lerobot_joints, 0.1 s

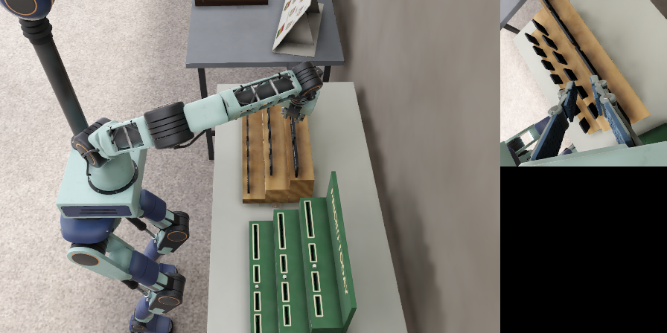R joints 39 49 72 80 -22 72 -42, 571 135 276, -3 44 -90, 92 -33 -19, 26. Torso joints 342. Base. Camera 447 -860 1310, 0 61 -79, 100 -1 -1
{"j1.pos": 39.0, "j2.pos": 49.0, "j3.pos": 71.8, "j4.pos": 79.9, "j5.pos": -21.7, "j6.pos": 72.0, "j7.pos": -42.1, "grip.pos": 19, "t1.pos": 342.3, "forward.pos": 0.0, "left.pos": 0.0, "turn_left.pos": 0.0}

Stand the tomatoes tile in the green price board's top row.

{"j1.pos": 34.6, "j2.pos": 49.3, "j3.pos": 71.7, "j4.pos": 79.9, "j5.pos": -28.0, "j6.pos": 71.3, "j7.pos": -51.1, "grip.pos": 19, "t1.pos": 342.2, "forward.pos": -0.1, "left.pos": 0.1, "turn_left.pos": 0.0}
